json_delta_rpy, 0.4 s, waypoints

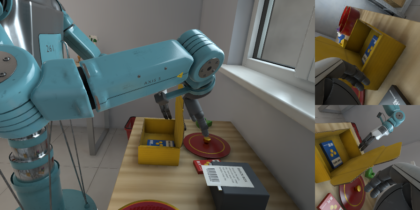R 566 -284 918, 38 0 -92, 7 100 3, 66, tips 15 6 125, 21 87 125, 4 87 125. L 561 80 790, 36 -8 -93, 16 99 -2, 76, tips 15 -1 124, 21 -92 125, 4 -92 125. Base. Camera 377 -707 1134, 16 92 -35, 99 -15 4

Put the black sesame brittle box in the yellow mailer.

{"right": {"position": {"x": 49.0, "y": 35.7, "z": -72.9}, "rotation": {"roll": -0.5, "pitch": -1.2, "yaw": 1.0}, "thumb": {"thumb_x": 0.1, "thumb_y": -0.2, "thumb_z": 0.0}, "index": {"index_x": -0.1, "index_y": 0.4, "index_z": 0.0}, "middle": {"middle_x": 0.0, "middle_y": 0.7, "middle_z": 0.0}}, "left": {"position": {"x": 15.8, "y": -5.6, "z": -42.6}, "rotation": {"roll": 0.4, "pitch": 1.6, "yaw": 0.5}, "thumb": {"thumb_x": 0.2, "thumb_y": 0.7, "thumb_z": 0.2}, "index": {"index_x": -0.1, "index_y": -0.3, "index_z": 0.0}, "middle": {"middle_x": 0.0, "middle_y": -0.2, "middle_z": 0.0}}}
